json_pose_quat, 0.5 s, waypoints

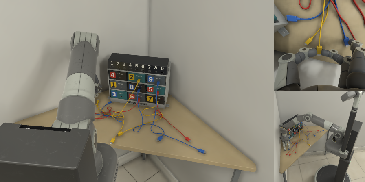R 740 179 27, 1 5 -100, -81 58 2, 10, tips 0 -18 158, 30 97 175, 0 15 159, -30 105 172. Base. Camera -419 -239 955, 80 10 -59, 12 -99 -1
{"arm": {"position": [0.740, 0.179, 0.027], "rotation": [0.017, -0.455, 0.890, 0.020], "gripper": 0.010, "thumb": [0.000, -0.018, 0.158], "index": [0.030, 0.097, 0.175], "middle": [0.000, 0.015, 0.159], "ring": [-0.030, 0.105, 0.172]}, "base": [0.000, 0.000, 0.000]}

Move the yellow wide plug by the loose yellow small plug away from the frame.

{"arm": {"position": [0.708, 0.201, 0.015], "rotation": [-0.032, -0.536, 0.841, 0.057], "gripper": 0.000, "thumb": [0.000, -0.014, 0.155], "index": [0.030, 0.095, 0.176], "middle": [0.000, 0.008, 0.157], "ring": [-0.030, 0.108, 0.170]}, "base": [0.000, 0.000, 0.001]}
